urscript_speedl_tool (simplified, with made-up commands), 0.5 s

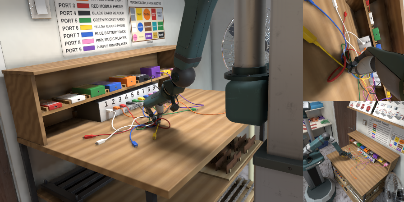R -7 319 956, 8 89 45, -92 -11 38, 0, tips 15 41 126, 24 50 126, 7 50 126. Base. Camera 1117, -2 25 97, 100 8 0

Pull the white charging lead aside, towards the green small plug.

speedl(in_tool([-0.020, -0.020, -0.005, 0.02, 0.01, 0.03]), a=5)
rq_move(255)
set_thumb([0.002, 0.026, -0.009])
set_index([-0.004, -0.014, -0.004])
set_middle([-0.001, -0.015, -0.004])
set_base([0.000, 0.000, 0.000])
